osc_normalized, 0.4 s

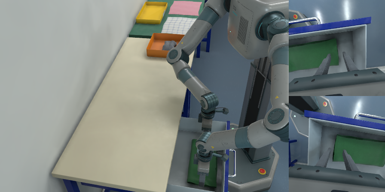R 350 199 741, 0 0 -100, 46 89 0, 50. L 468 429 740, 0 0 -100, 46 89 0, 50. Base. Camera 858 1165 1949, -15 -75 -64, -97 25 -6

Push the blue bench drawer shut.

[-0.010, -0.014, 0.413, 0.000, 0.000, 0.000, 0.21, 0.009, 0.012, 0.416, 0.000, 0.000, 0.000, 0.22, 0.000, 0.000, 0.000]
